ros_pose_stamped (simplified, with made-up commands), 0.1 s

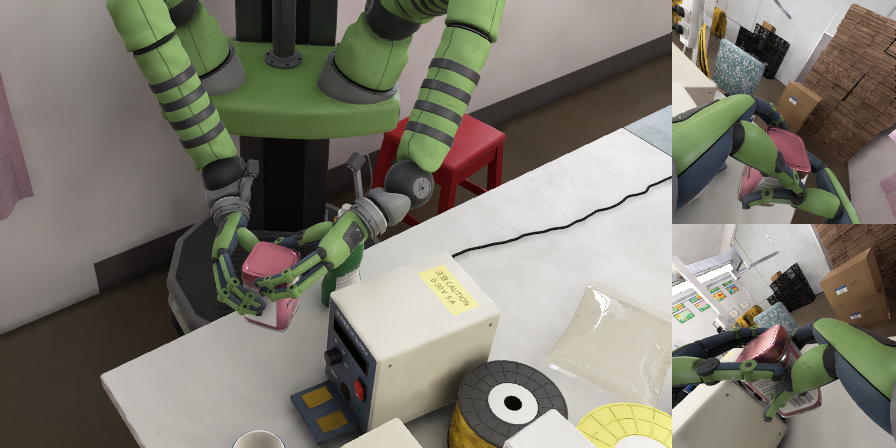R 731 32 909, 59 72 -36, 80 -59 11, 79, tips 15 -6 146, 23 88 144, 6 88 144. L 729 22 963, -1 -88 -48, -99 5 -9, 81, tips 15 4 148, 23 -91 144, 6 -92 144. Camera 1583 83 1795, -75 3 -66, -1 100 5
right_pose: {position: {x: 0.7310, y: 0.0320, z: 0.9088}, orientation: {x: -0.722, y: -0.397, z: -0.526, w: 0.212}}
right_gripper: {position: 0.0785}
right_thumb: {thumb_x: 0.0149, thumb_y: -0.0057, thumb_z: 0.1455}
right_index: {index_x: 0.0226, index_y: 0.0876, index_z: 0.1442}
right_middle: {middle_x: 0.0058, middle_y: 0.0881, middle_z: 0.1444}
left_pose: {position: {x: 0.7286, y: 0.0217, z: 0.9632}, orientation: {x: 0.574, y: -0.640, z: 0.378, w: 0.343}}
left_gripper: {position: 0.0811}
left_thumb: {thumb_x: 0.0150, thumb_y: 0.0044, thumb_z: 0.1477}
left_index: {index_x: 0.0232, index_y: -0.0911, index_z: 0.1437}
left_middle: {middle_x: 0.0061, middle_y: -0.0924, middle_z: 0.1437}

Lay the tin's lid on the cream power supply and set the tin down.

right_pose: {position: {x: 0.7308, y: 0.0321, z: 0.9091}, orientation: {x: -0.720, y: -0.400, z: -0.527, w: 0.209}}
right_gripper: {position: 0.0638}
right_thumb: {thumb_x: 0.0155, thumb_y: 0.0131, thumb_z: 0.1488}
right_index: {index_x: 0.0215, index_y: 0.0685, index_z: 0.1419}
right_middle: {middle_x: 0.0058, middle_y: 0.0779, middle_z: 0.1430}
left_pose: {position: {x: 0.7286, y: 0.0218, z: 0.9634}, orientation: {x: 0.574, y: -0.640, z: 0.378, w: 0.343}}
left_gripper: {position: 0.0713}
left_thumb: {thumb_x: 0.0151, thumb_y: -0.0167, thumb_z: 0.1494}
left_index: {index_x: 0.0221, index_y: -0.0702, index_z: 0.1417}
left_middle: {middle_x: 0.0062, middle_y: -0.0814, middle_z: 0.1420}
